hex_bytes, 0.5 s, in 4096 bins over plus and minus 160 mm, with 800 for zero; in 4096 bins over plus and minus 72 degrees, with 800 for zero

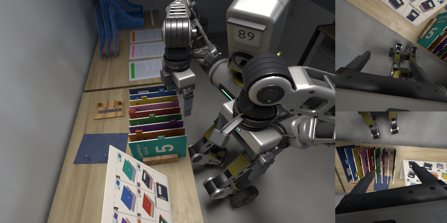R 12 409 426, 0 100 0, 40 0 -92, 110. L 137 395 228, 0 100 0, -40 0 92, 110. Base. Camera 728, -4 74 68, 100 5 0

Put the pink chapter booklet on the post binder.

8008008008008008000007FB7FC804800800800000A8C7C26F4
